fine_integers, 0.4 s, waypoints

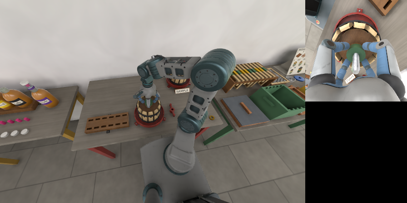R 425 89 194, 0 0 -100, 99 -16 0, 57, tips 0 -38 157, 38 0 157, 0 38 157, -38 0 157. Base. Head -12 54. Camera 12 148 761, 58 -12 -81, -21 -98 0
42457,8907,19368,23969,20301,-36,5718,0,-3837,15689,3766,0,15727,0,3781,15724,-3817,0,15723,0,0,0,-2087,9417

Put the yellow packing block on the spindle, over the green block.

42086,8746,24899,23970,20302,-35,6329,0,-4070,15637,3730,0,15640,0,3749,15639,-3774,0,15635,4,1,-2,-2083,9418
